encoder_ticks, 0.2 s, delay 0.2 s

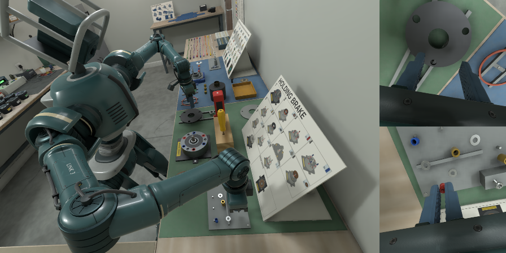R joints 95 43 -111 87 -85 73 -144, 515 -250 61, 1 0 -100, -11 99 0, 9. L joints 101 80 -113 138 -98 80 -95, 296 290 88, 0 0 -100, -44 90 0, 53. Torso joints 419. Base. Camera 526 -527 637, -24 73 -64, 97 14 -20
3127,2542,789,3037,1075,2874,405,9,3198,2954,762,3614,938,2964,963,53,419,0,0,2048

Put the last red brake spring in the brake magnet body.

3172,2498,773,3191,1065,2872,597,0,3199,2954,763,3614,939,2965,963,53,418,0,0,2048
